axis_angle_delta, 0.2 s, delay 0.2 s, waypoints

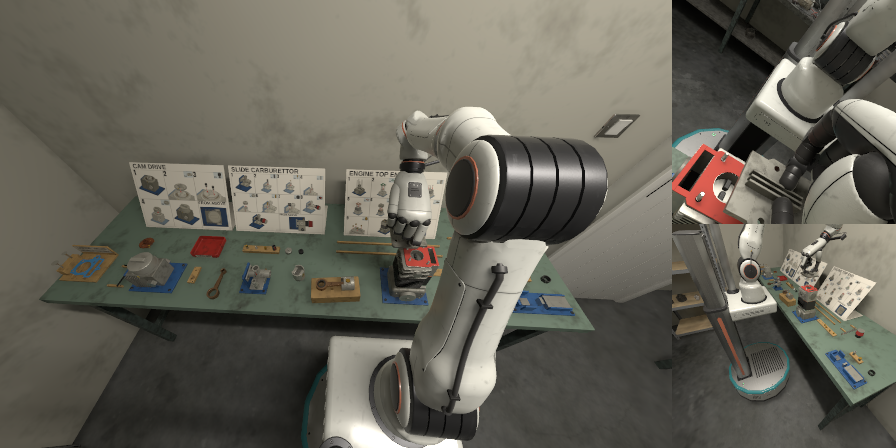R 441 -33 1095, -4 0 -100, -100 3 4, 1, tips 24 50 154, 26 81 157, 9 64 88, -15 60 80, -31 59 72. Base. Head 3 49. Camera 19 161 1634, 65 3 -76, 5 -100 0

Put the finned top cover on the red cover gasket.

position: -1.8 -5.1 -2.6; rotation: -0.14 0.94 -0.31 2.0; gripper: 0.0; thumb: 0.2 1.3 -0.6; index: 0.3 -1.3 -0.8; middle: 0.0 -0.1 0.0; ring: 0.0 0.0 0.0; little: 0.1 0.0 0.0
base: 0.0 0.0 0.0
